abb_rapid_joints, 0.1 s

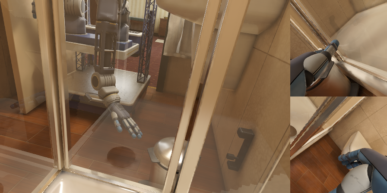R joints -13 13 17 121 -60 24 80, 635 54 630, 0 0 -100, 100 0 0, 81, tips 13 -10 103, 18 89 104, 3 90 105, -11 90 102. L joints 15 73 0 99 42 -45 14, 733 357 273, 34 8 -94, -33 -92 -20, 27, tips 54 -82 65, 22 -118 85, 3 -127 88, -15 -120 84. Torso joints 129. Camera 1257 523 690, -90 -15 -42, -21 97 12
T_ROB_R: MoveAbsJ [-13.3,13.3,17.0,120.8,-60.0,24.1,80.0], vmax, fine, tool0;
T_ROB_R: g_MoveTo 80.6;
T_ROB_R: Set_thumb [12.5,-10.3,103.3];
T_ROB_R: Set_index [17.8,89.0,104.3];
T_ROB_R: Set_middle [3.3,89.6,105.3];
T_ROB_R: Set_ring [-10.6,89.9,102.2];
T_ROB_L: MoveAbsJ [15.5,73.3,0.5,98.5,42.3,-45.1,14.3], vmax, fine, tool0;
T_ROB_L: g_MoveTo 27.4;
T_ROB_L: Set_thumb [53.8,-82.4,64.7];
T_ROB_L: Set_index [22.1,-118.1,84.6];
T_ROB_L: Set_middle [3.2,-126.6,87.9];
T_ROB_L: Set_ring [-14.7,-119.6,84.1];
Set_torso [129.1];

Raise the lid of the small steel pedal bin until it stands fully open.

T_ROB_L: g_MoveTo 25.7;
T_ROB_L: Set_thumb [48.8,-86.4,63.7];
T_ROB_L: Set_index [22.1,-121.1,80.6];
T_ROB_L: Set_middle [3.3,-127.6,87.0];
T_ROB_L: Set_ring [-15.2,-121.1,82.2];
